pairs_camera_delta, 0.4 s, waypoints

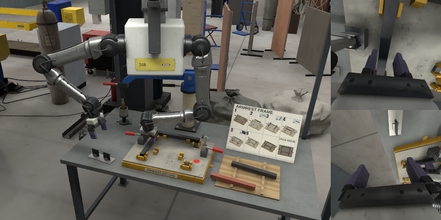R -378 128 1741, 19 91 38, 41 -42 81, 94. L -94 184 1904, 9 74 66, 94 16 -30, 41. Base. Camera 1157, 0 -89 -46

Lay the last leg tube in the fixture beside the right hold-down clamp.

R: position x=+0 y=+0 z=+0 | L: position x=+138 y=+19 z=-87 rotation rx=+3.7 ry=+21.7 rz=+8.4 grip=+11 | base forward=+0 left=+0 turn_left=+0.0
